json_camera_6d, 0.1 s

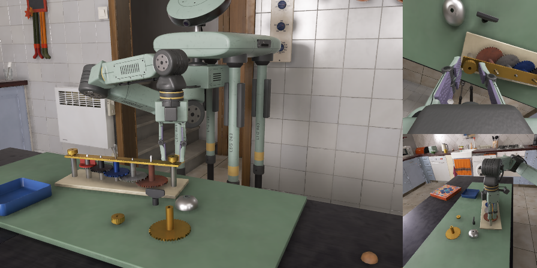R -78 54 947, 0 97 24, -100 0 0, 37. Base. Camera 395, 0 -97 -24
{"arm": {"position": [-0.078, 0.054, 0.947], "rotation": [0.005, 0.237, -0.972, -1.000, 0.003, -0.004], "gripper": 0.037}, "base": [0.000, 0.000, 0.000]}

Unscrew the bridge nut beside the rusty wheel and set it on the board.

{"arm": {"position": [-0.078, 0.054, 0.948], "rotation": [-0.450, 0.213, -0.868, -0.893, -0.105, 0.437], "gripper": 0.037}, "base": [0.000, 0.000, 0.000]}
